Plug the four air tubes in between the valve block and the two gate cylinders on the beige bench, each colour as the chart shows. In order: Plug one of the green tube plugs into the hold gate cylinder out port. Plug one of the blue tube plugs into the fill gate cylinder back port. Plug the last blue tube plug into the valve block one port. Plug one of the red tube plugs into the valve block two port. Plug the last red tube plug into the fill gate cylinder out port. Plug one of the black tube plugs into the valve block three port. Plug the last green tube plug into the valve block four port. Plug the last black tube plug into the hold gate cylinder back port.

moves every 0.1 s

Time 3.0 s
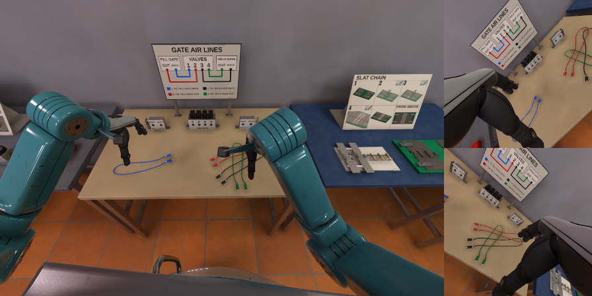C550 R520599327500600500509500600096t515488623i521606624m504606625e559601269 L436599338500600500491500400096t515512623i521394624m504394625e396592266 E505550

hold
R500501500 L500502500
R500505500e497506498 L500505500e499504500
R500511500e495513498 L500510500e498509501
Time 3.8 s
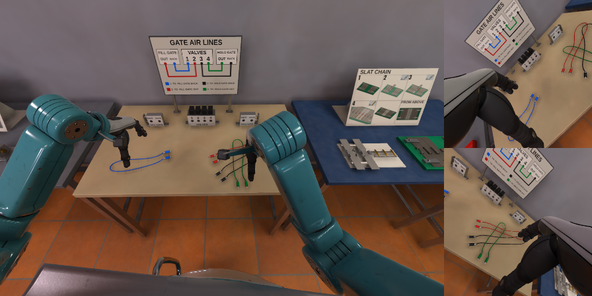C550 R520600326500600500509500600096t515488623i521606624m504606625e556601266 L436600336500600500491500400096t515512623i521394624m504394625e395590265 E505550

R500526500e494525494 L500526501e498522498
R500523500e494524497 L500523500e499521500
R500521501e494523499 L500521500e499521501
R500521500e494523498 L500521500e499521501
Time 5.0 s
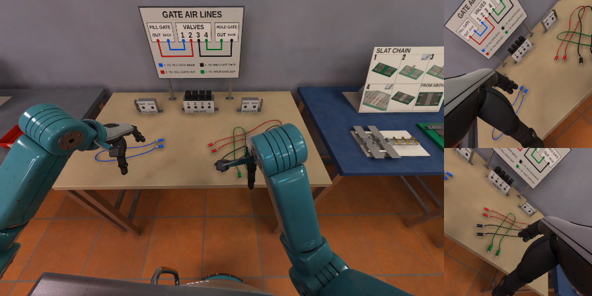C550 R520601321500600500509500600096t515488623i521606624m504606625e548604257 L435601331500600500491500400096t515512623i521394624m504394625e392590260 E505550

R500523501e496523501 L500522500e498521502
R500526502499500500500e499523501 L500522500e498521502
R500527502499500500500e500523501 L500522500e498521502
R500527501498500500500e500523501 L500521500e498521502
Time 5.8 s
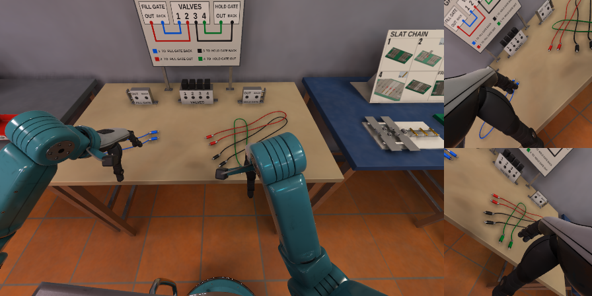C550 R519605316500600495509505600096t515488623i521606624m504606625e547605252 L435600325500600500491500400096t515512623i521394624m504394625e390589256 E505550

R500516501499500500500e498518506 L499512500e497515505
R500510501e499510504 L499507500e497508503
R500504500499500500500 L500502500
hold
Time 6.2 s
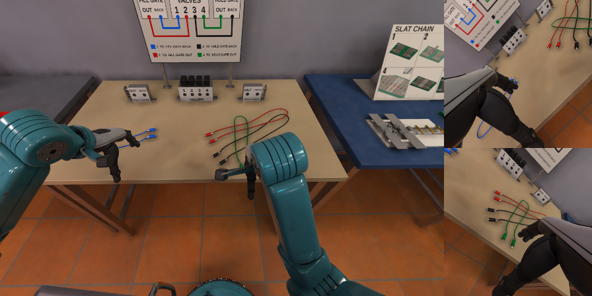C550 R519604315500600494509506599096t515488623i521606624m504606625e546606253 L435598324500600500491500400096t515512623i521394624m504394625e389589256 E505550

hold
L500501500
hold
B501501500
B508504502
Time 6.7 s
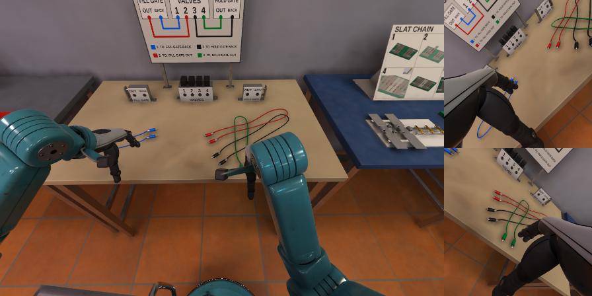C550 R519604315500600494509506599096t515488623i521606624m504606625e546606253 L435598324500600500491500400096t515512623i521394624m504394625e389589256 E505550

B518509505
B529515507
B539520509
B547524511
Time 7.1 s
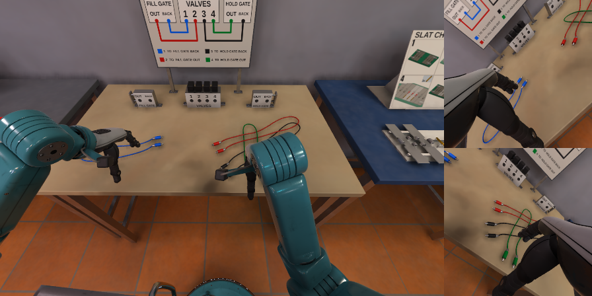C550 R519604315500600494509506599096t515488623i521606624m504606625e547607250 L435598324500600500491500400096t515512623i521394624m504394625e390589254 E505550

B552527513
B554528513
B554528513
B552527513
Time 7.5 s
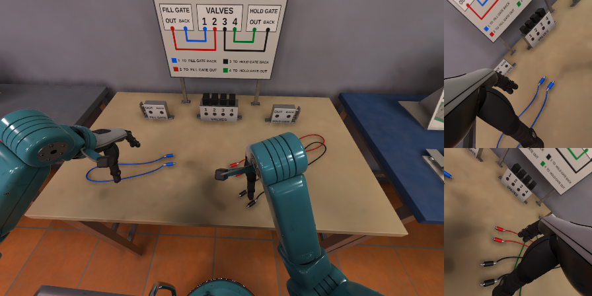C550 R519604315500600494509506599096t515488623i521606624m504606625e547606249 L435599324500600500491500400096t515512623i521394624m504394625e390589253 E505550

B548525512
B541522510
B533517508
B523511506
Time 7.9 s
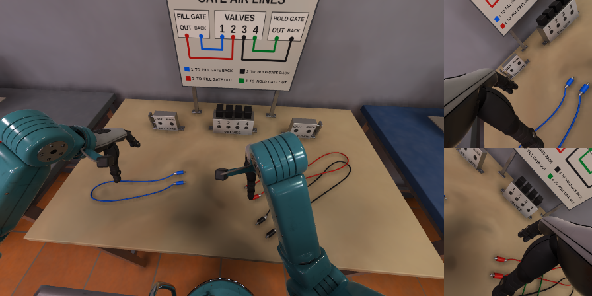C550 R520604315500600494509506599096t515488623i521606624m504606625e547606251 L435599324500600500491500400096t515512623i521394624m504394625e390589254 E505550

B512506503
hold
hold
hold
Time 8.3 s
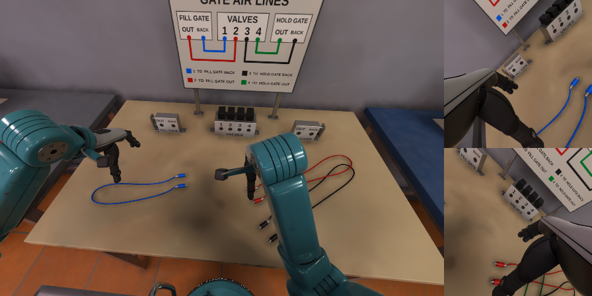C550 R519604315500600494509506599096t515488623i521606624m504606625e546606253 L435598324500600500491500400096t515512623i521394624m504394625e389589256 E505550

hold
hold
hold
hold
E495505
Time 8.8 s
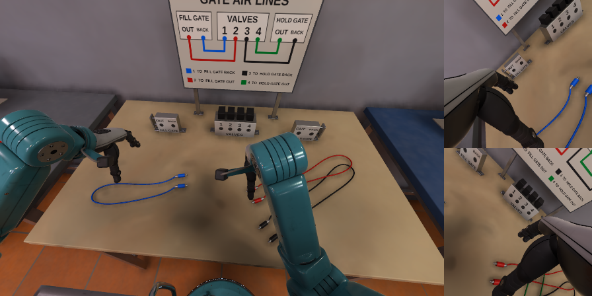C550 R519604315500600494509506599096t515488623i521606624m504606625e546606253 L435599324500600500492500400096t515512623i521394624m504394625e389589256 E505550

E483518
E473528
E476525
hold
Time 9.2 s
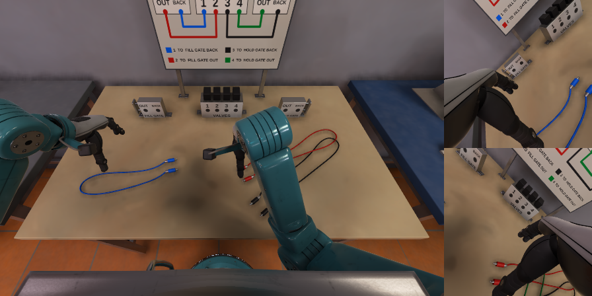C555 R511602318500600494499506600096t515488623i521606624m504606625e544605258 L426597319500600500501500400096t515512623i521394624m504394625e387587247 E499555

hold
hold
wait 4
Ri499500500m500496500
Ri497500500m500476497
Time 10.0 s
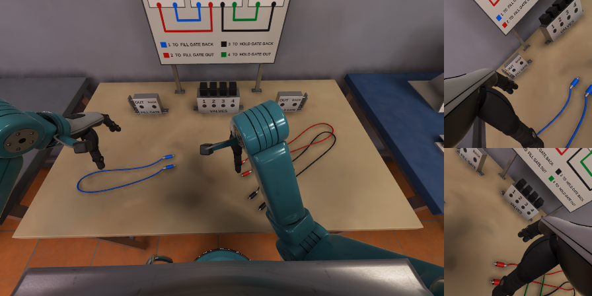C556 R510602318500600494498506600096t515488623i521606624m504606625e543604259 L425597318500600500502500400096t515512623i521394624m504394625e387587246 E499556

Ri496500500m501449480
Ri495500500m502444456
Rm502463456
Rm501485471
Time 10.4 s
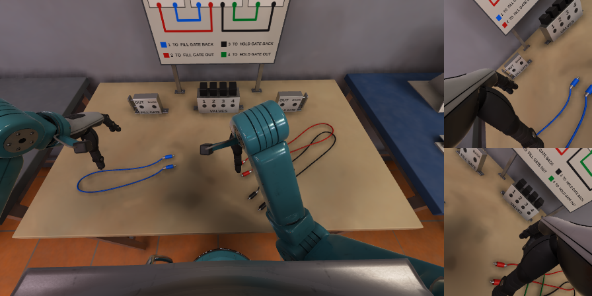C556 R510602318500600494498506600073t515488623i516605624m505546588e543604259 L425597318500600500502500400096t515512623i521394624m504394625e387587246 E499556

hold
Rm500499494
hold
hold
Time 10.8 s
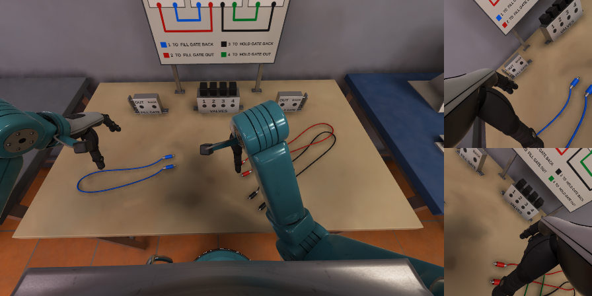C556 R510602318500600494498506600072t515488623i515605624m506544575e543604259 L425597318500600500502500400096t515512623i521394624m504394625e387587246 E499556

hold
hold
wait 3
R504501508500495500500t500505502i500489502e511499508
R508502517500489500500t500511501i500484500e523498517
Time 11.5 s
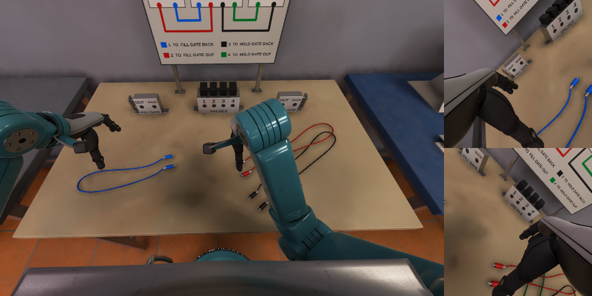C556 R511602320501600494493506600067t515490624i515600625m506544574e545604260 L425597318500600500502500400096t515512623i521394624m504394625e387587246 E499556

R515504527500482500500t500512501i500484497e536495524
R521505531501478500500t500512500i500488490e547492526
R528506524501476501500i500489483e557491519
R534507511501475501500t500504499i501489486e561492507
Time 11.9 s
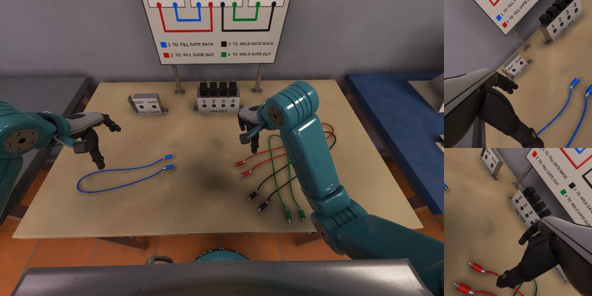C556 R521605331503600495462505592043t515504626i516580612m506544574e564601270 L425597318500600500502500400096t515512623i521394624m504394625e387587245 E499556

R535507495501475502500t500500497i501490492e555495492
R534507483501475502500t500504494i500496498
R531507474501475501500t501510486i501496500
R528506469500475501500t500512484
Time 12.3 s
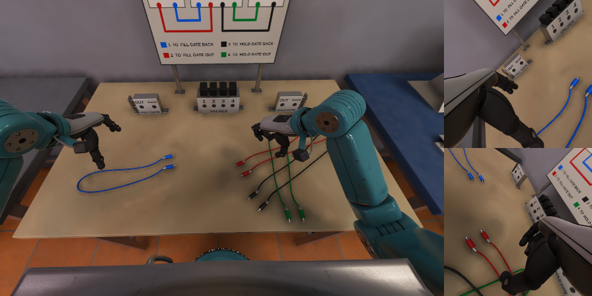C556 R535608323502600498431503572032t516511616i517573608m506544574e585600263 L425597318500600500502500400096t515512623i521394624m504394625e387587245 E499556

R526506467500475501500t500510487
R526506466500475501500t501509493i500499500
R526506465500475501500t499501502i500495498m500500499
R525507465500475501500t500501499i499499500m500499500e527492470
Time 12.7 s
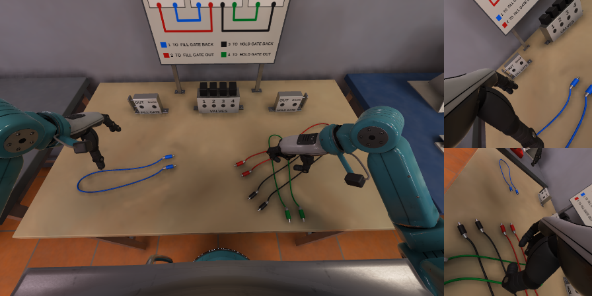C556 R546610308501600500409501542022t516519609i517570607m506544574e600597251 L425597318500600500502500400096t515512623i521394624m504394625e387587245 E499556

R524510466500476501500t500501499i500498500m500499500
R523512466499476501500t501509495i501494498m500500498
R522516467499475500500t501501499i500501500m500501500
R519520470499477500500t501501500
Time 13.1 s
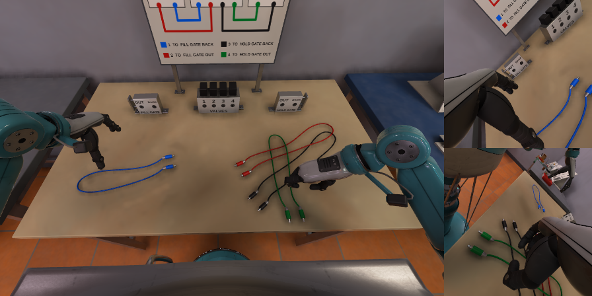C556 R555616294500600501400500507017t517524606i517568606m506544573e610592238 L425596318500600500502500400096t515512623i521394624m504394625e387587246 E499556

R512522478499484500500t500498501
R505520486499492500500m500500501
R501513493500497499500
R500505498500499499500i500501500
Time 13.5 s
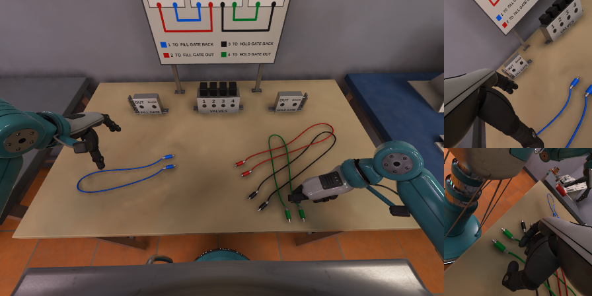C556 R558622289500600501400500496020t517522606i517571607m506544574e612591232 L425597318500600500502500400096t515512623i521394624m504394625e387587246 E499556

hold
hold
R501501497e498502496
R502503493
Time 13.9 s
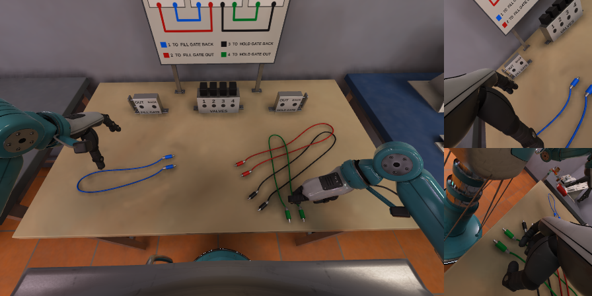C556 R558623288500600500400500496020t517522606i517572607m506544574e612591232 L425597318500600500502500400096t515512623i521394624m504394625e387587245 E499556

R502506489
R503508488
R502510491499500500500
R501511495
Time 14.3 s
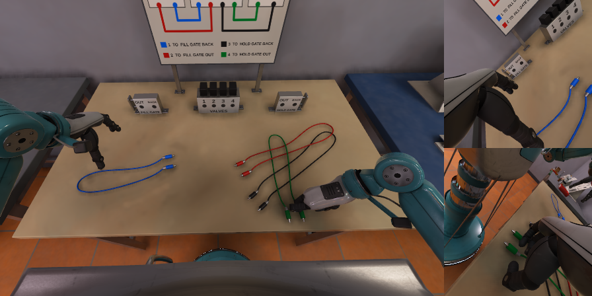C556 R559626284500600499400500496020t517522606i517572607m506544574e612591226 L425596318500600500502500400096t515512623i521394624m504394625e387587246 E499556

R500510498
R501507500
R505503501
R508501501
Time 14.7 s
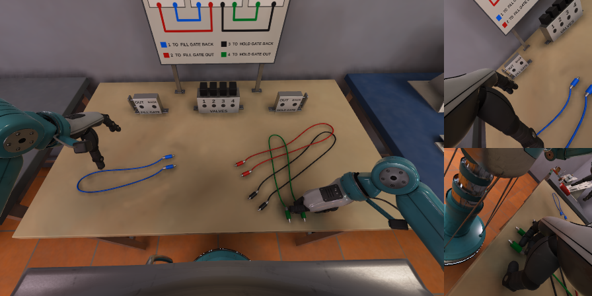C556 R560629284500600499400500496020t517522606i517572607m506544574e612591225 L425596318500600500502500400096t515512623i521394624m504394625e387587246 E499556

R508500500
R505500500
R500501500
R496501500
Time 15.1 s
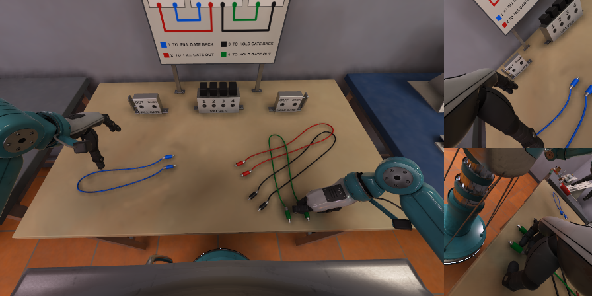C556 R561629284500600499400500496020t517522606i517572607m506544574e613590224 L425596318500600500502500400096t515512623i521394624m504394625e387587246 E499556

R495502500
R496503500
hold
hold
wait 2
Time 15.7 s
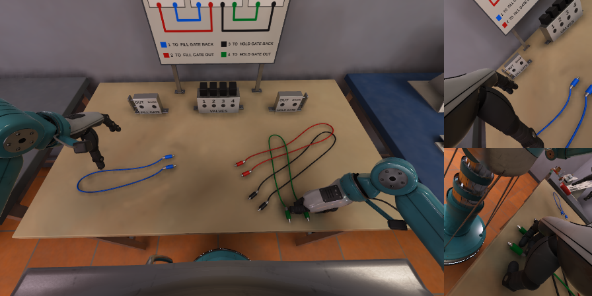C556 R560630284500600499400500496020t517522606i517572607m506544574e612590225 L425596318500600500502500400096t515512623i521394624m504394625e387587246 E499556

R501501499501500501500
R501502499
R500503500
R500503500
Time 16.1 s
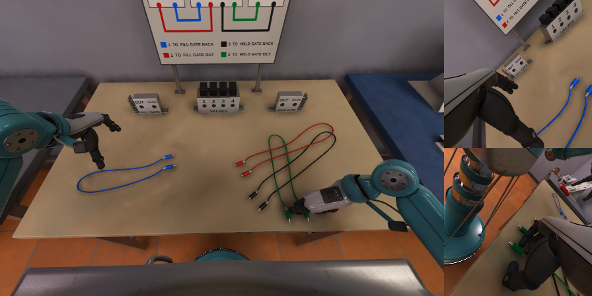C556 R560631284499600500400499496020t517522606i517571607m506544574e612590224 L425596318500600500502500400096t515512623i521394624m504394625e387587246 E499556

R500500500
hold
Ri499500501
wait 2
Ri500501501
Rt500502500i500499500
Rt501505500i501495500
hold
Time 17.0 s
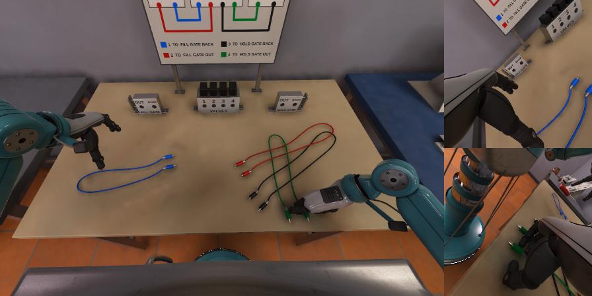C556 R560630284499600500400499496016t517525606i517569607m506544574e612590224 L425596318500600500502500400096t515512623i521394624m504394625e387587246 E499556

R501501500499500499500i501495500
Rt500502500i500495500
R500500500500500500500
Rt500502500i500496500
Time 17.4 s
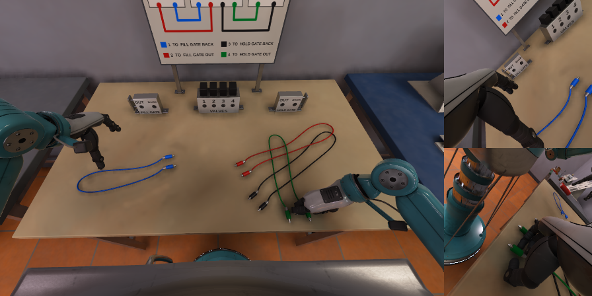C556 R560630284500600499400500496010t517528606i518564607m506544574e612590224 L425596318500600500502500400096t515512623i521394624m504394625e387587246 E499556

Rt500503500i500496500
Rt500503500i500495500
Rt500503500
Rt500503500i500495500
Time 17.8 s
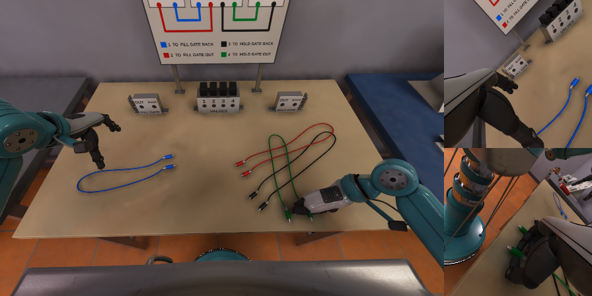C556 R560630284500600499400500496005t517531606i518559608m506544574e612590224 L425596318500600500502500400096t515512623i521394624m504394625e387587246 E499556

Rt500503500i500495500
Rt500504500
Rt500501499i500498499
Rt502509495i502492495m500500498
R500495501t502516490i503485490m500500497
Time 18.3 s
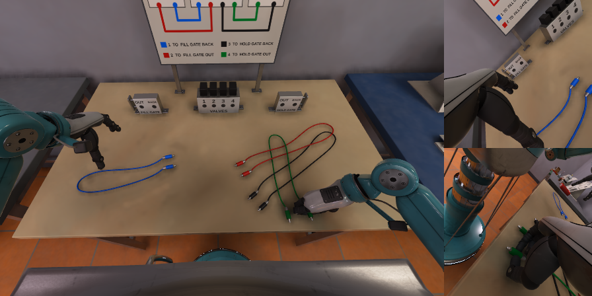C556 R560630284500600499400500496001t517533606i519557608m506544574e612590224 L425596318500600500502500400096t515512623i521394624m504394625e387587246 E499556

R500487503501500500500t503519489i504483488m500500497
R500482513i503482488m500500497
R500481524500501500500t502518490m500500497
R500485527500510500500i504482488m500500497
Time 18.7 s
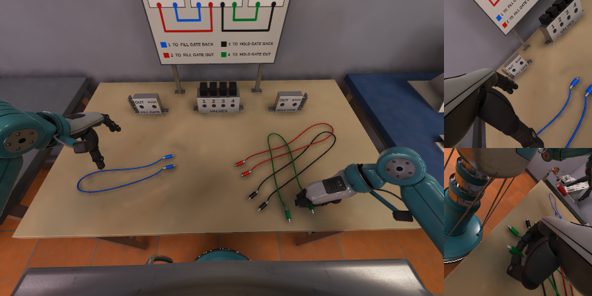C556 R560624289500600500400500496000t518536605i519556608m506544570e613590231 L425596318500600500502500400096t515512623i521394624m504394625e387587246 E499556

R500491524500522499500m500500497
R499494520500529499500e490509497
R499495520500530499500m500500497e487511496
R499497520499530498500e487511500
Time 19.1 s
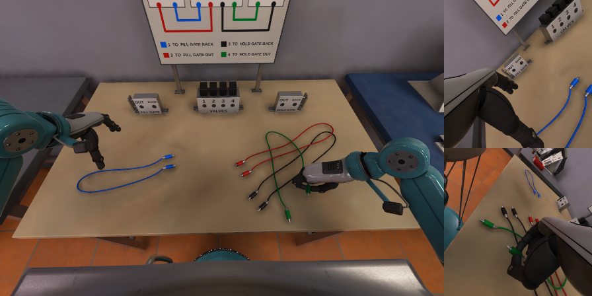C556 R560620298501600499406501533000t517536605i519556608m506544567e609593232 L425596318500600500502500400096t515512623i521394624m504394625e387587246 E499556

R499497520499530497500t503517490i504481486m500500497e487510504
R499497520498530497500e485511508
R499497521497530497500e483512512
R499498520497530496500m500501498e481512516
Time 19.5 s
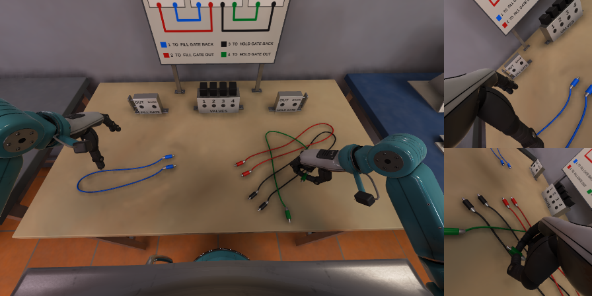C556 R560619307504600494429507570000t518536605i519556608m506544564e603598235 L425596318500600500502500400096t515512623i521394624m504394625e387587246 E499556

R499498520496530496500e480511519
R499498520496530497500e478510522
R499498521495530498500
R499498521495529498500
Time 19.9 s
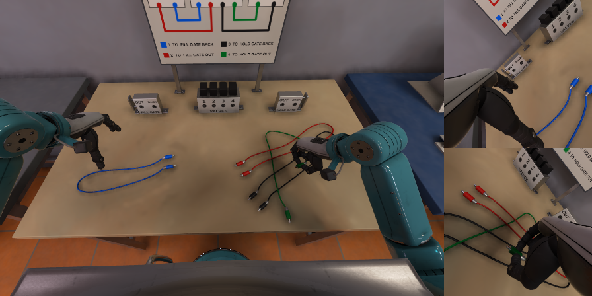C556 R560619315504599485467515593000t518536605i519556608m506545562e594602244 L425596318500600500502500400096t515512623i521394624m504394625e387587246 E499556

R500498521494529499500
R500499520494530499500
R500499520494530500500
R500499520494529501500
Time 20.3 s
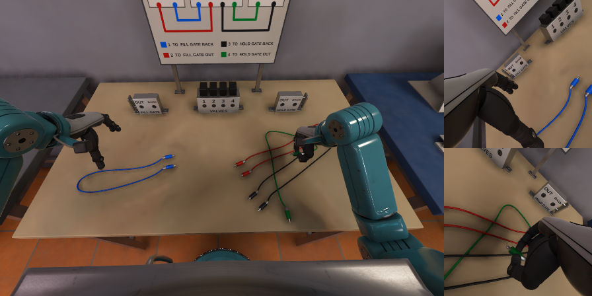C556 R559618324496597476510524597000t518536606i519556608m506545562e584603256 L425596318500600500502500400096t515512623i521394624m504394625e387587246 E499556

R501499520495529501500
R501499520495529501500e483494524
R500499520495529502500e513482528
R500499520496529503500e534472529
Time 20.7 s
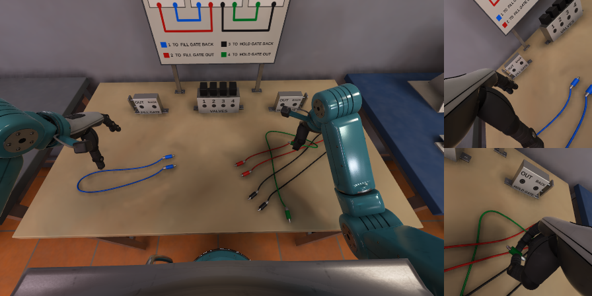C556 R559617332482595473548533581000t518536606i519556608m506545562e580600267 L425597318500600500502500400096t515512623i521394624m504394625e387587246 E499556

R503499519497530503500e533470527
R502499518497531504500e520474524
R501499518498531504500e510478522
R501499519499530504500e504482519
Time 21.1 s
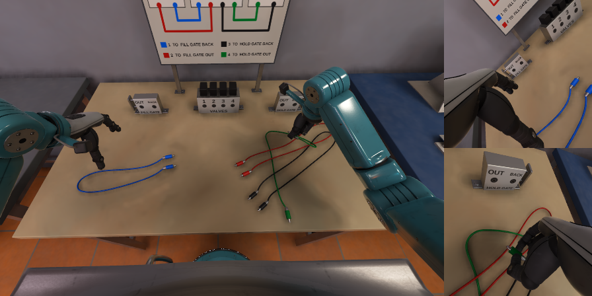C556 R559617341467592480577539551000t518536606i519556608m506545562e590589278 L425597318500600500502500400096t515512623i521394624m504394625e387587245 E499556

R501499519499530503500e500484518
R500498518499530503500e496485517
R499498517500530502500e494487515
R499499515501525501500e494489513
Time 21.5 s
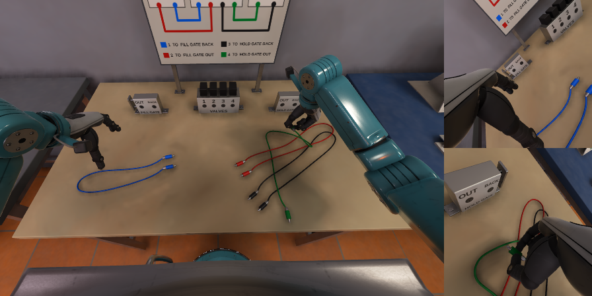C556 R558617349458590495590543513000t518536606i519556608m506545562e588582285 L425596318500600500502500400096t515512623i521394624m504394625e387587246 E499556

R500499511501519500500e495492510
R500499506500511500500e497495506
Re499498502
hold
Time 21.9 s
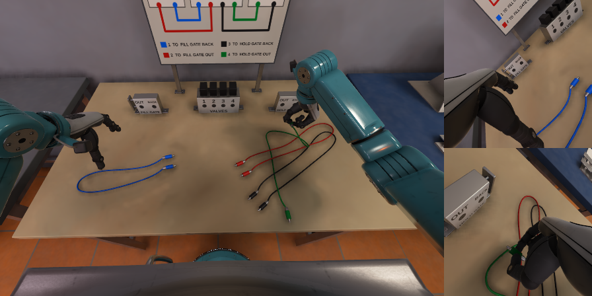C556 R558616352457590504590543496000t518536606i519556608m506545562e587580288 L425596318500600500502500400096t515512623i521394624m504394625e387587246 E499556

hold
R499501509
R499502519
R498505529501499500500t502517491i504481485
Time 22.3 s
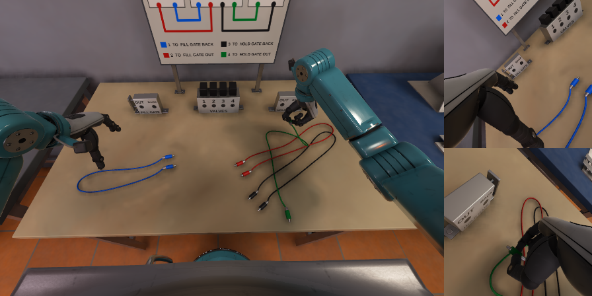C556 R558617356457590503590543497000t518536606i519556608m506545562e585578291 L425596318500600500502500400096t515512623i521394624m504394625e387587246 E499556

R498508535
R499510533501499500500
R499510528
R499507521
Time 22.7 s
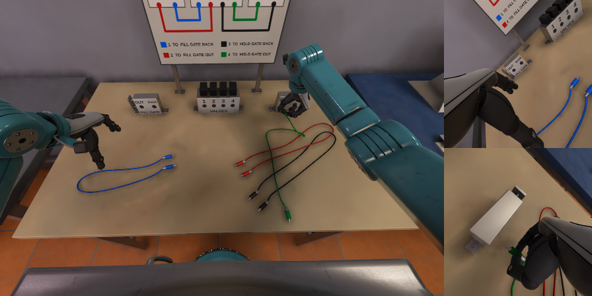C556 R557621370457590503590543498000t518536606i519556608m506545562e575571298 L425597318500600500502500400096t515512623i521394624m504394625e387587246 E499556

R500504515502500499500
R500501510
R500500507
R500500507
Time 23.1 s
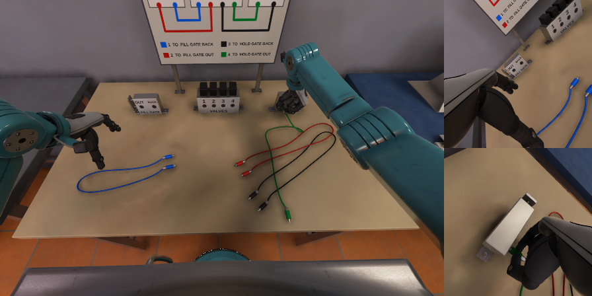C556 R557621375458590504590543499000t518536606i519556608m506545562e571566301 L425596318500600500502500400096t515512623i521394624m504394625e387587246 E499556

R500500506
R499499507499502500500
R497499507499503500500
R496498508499504500500
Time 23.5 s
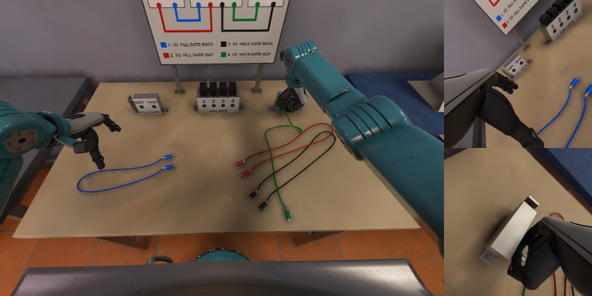C556 R557622377458591504590542496000t517536605i519556608m506545562e566562304 L425596318500600500502500400096t515512623i521394624m504394625e387587246 E499556

R496497508499504500500
R496496508e471466511
R497497506500500500500e472468508
Re489487503
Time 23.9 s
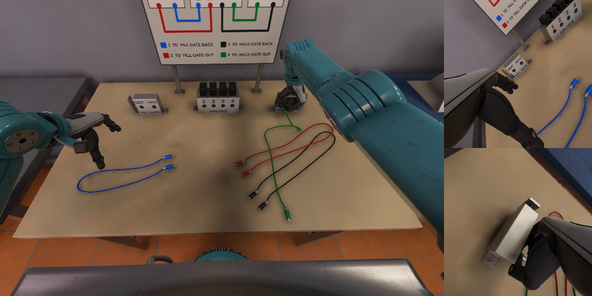C556 R557622378458591504590542491000t515536605i519556608m506545562e556551307 L425597318500600500502500400096t515512623i521394624m504394625e387587246 E499556

Re509510498
R498498502502497500500
R499499498503495500500t505516492i505480484
R499500497502495500500
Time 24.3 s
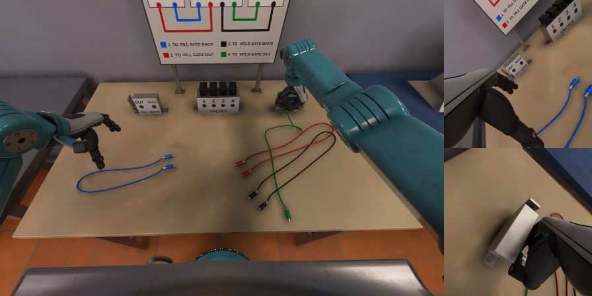C556 R557621378458591505591542495000t516536605i519556608m506545562e565560304 L425596318500600500502500400096t515512623i521394624m504394625e387587246 E499556

R498500498
hold
R498500499500500501500
hold
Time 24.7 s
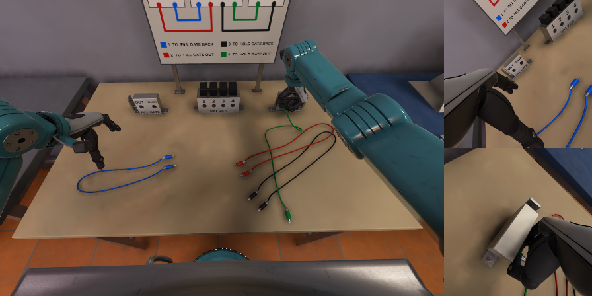C556 R557621377458591505591542497000t518536606i519556608m506545562e567562303 L425596318500600500502500400096t515512623i521394624m504394625e387587246 E499556

hold
hold
R498500498
hold
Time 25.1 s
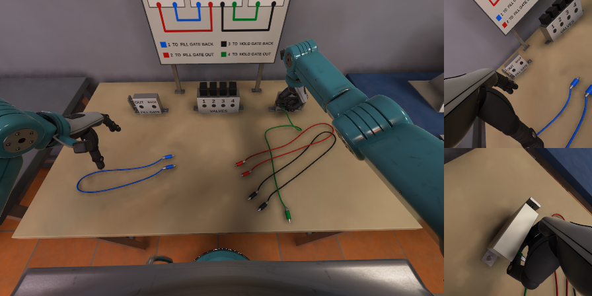C556 R557621377458590505590543497000t518536606i519556608m506545562e567562303 L425596318500600500502500400096t515512623i521394624m504394625e387587245 E499556

R499500498
hold
hold
R500500500500500500500
